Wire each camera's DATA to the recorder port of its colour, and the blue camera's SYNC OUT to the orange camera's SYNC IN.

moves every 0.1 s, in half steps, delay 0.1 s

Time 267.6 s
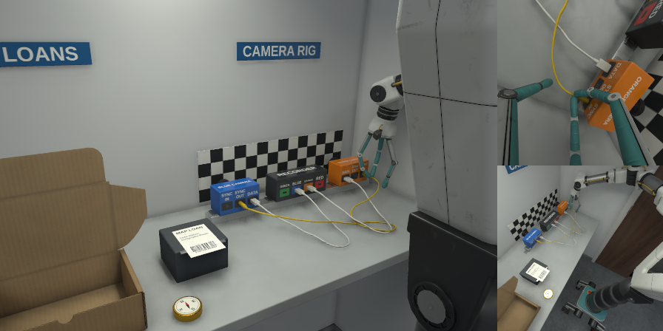C520 R599609535489598518450479584050t500430700i506489696m494489696e642500444

R504496485
R504496485
R504498485
R505498486
hold
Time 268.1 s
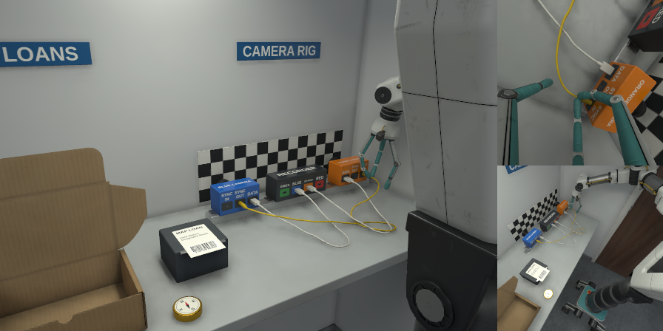C520 R600609532489597519450478584042t500430700i506498698m494498698e646499442

hold
hold
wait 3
R501498494
R502498493
hold
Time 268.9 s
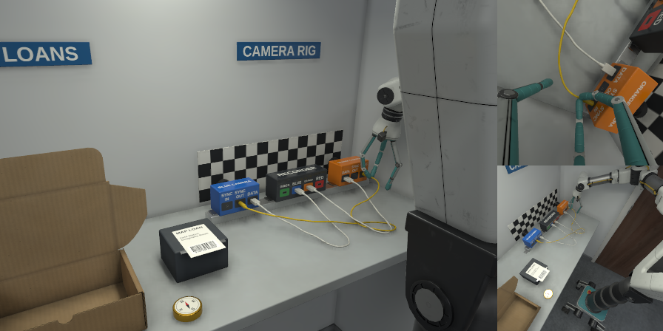C520 R601609531488597519450477584042t500430700i506502698m494502698e647499441

hold
hold
Ri509505500m491505500
Ri510506499m490506499
Ri510505498m490505498
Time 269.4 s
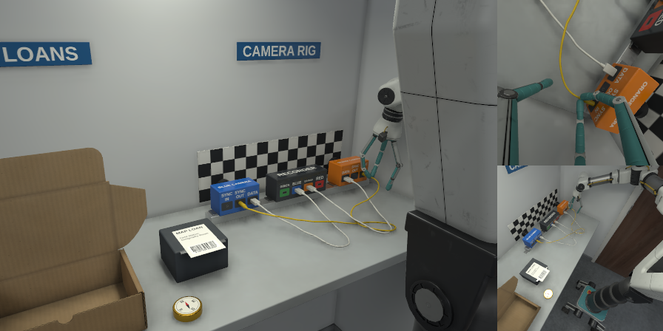C520 R601609531488597519450477584050t500430700i511506698m490506698e648499441

Ri508504500m492504500
Ri501501502m499500502
Ri498499502m502499502
Ri496498502
hold
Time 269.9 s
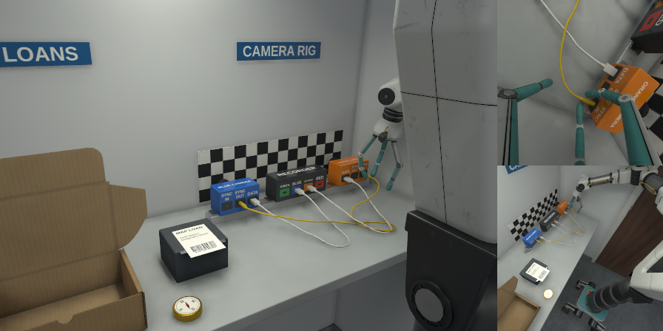C520 R601609531488597519450477584056t500430700i515508699m486508699e648499441

hold
Ri499500500m501500501
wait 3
R500478493
R502458489
R505428474
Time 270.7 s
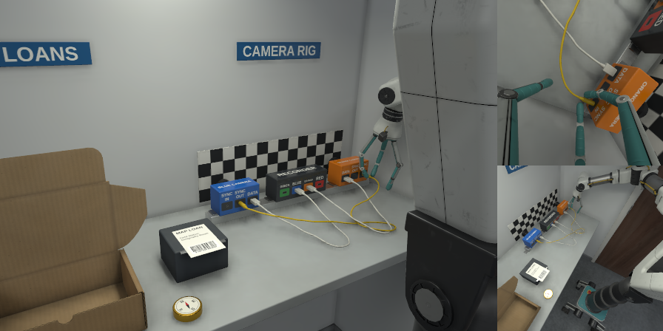C520 R601607531488597520450477584054t500430700i514508700m487508700e649498441

R511408457e555458469
R512396436
R514396422
R513408420
R502498499500500500500
